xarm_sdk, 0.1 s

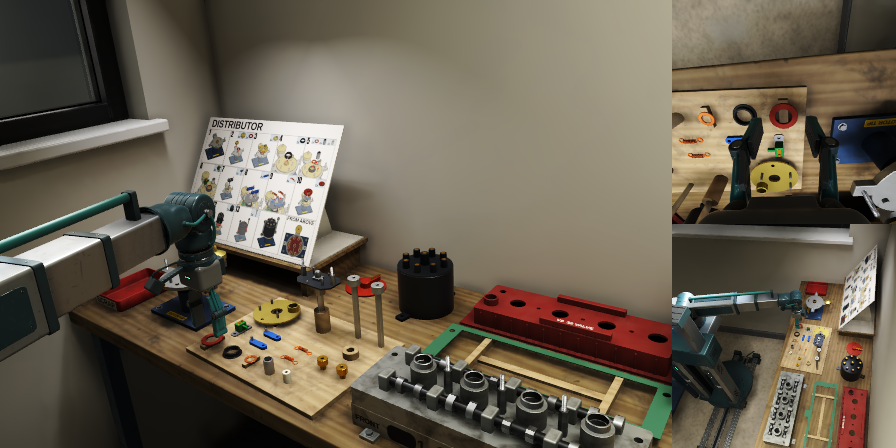R 222 -629 54, 1 0 -100, 100 -4 1, 55. Base. Camera -609 -66 587, 62 -71 -34, -77 -63 -8
arm.set_servo_cartesian([221.9, -629.0, 54.2, 179.7, 0.2, 87.5])
arm.set_gripper_position(486)
base.move(0.0, 0.0, 0.0)

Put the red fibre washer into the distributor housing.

arm.set_servo_cartesian([221.6, -629.3, 50.5, 179.8, 0.2, 87.5])
